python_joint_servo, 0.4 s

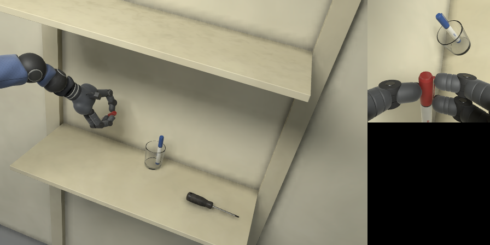R joints 98 -13 94 93 36 10 52, 773 -830 206, 5 -77 -63, -62 47 -62, 13, tips 0 -20 159, 15 15 160, -15 15 160. Torso joints 688. Camera -308 -455 940, 71 -46 -53, -44 -88 17
arm.servo_j([1.714, -0.232, 1.641, 1.628, 0.624, 0.172, 0.904])
arm.gripper.move(0.013)
arm.move_thumb(0.000, -0.020, 0.159)
arm.move_index(0.015, 0.015, 0.160)
arm.move_middle(-0.015, 0.015, 0.160)
torso.move(0.688)

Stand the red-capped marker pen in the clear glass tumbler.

arm.servo_j([1.527, -0.191, 1.465, 1.616, 0.574, 0.157, 0.475])
arm.gripper.move(0.000)
arm.move_thumb(0.000, -0.015, 0.156)
arm.move_index(0.015, 0.011, 0.158)
arm.move_middle(-0.015, 0.011, 0.158)
torso.move(0.686)
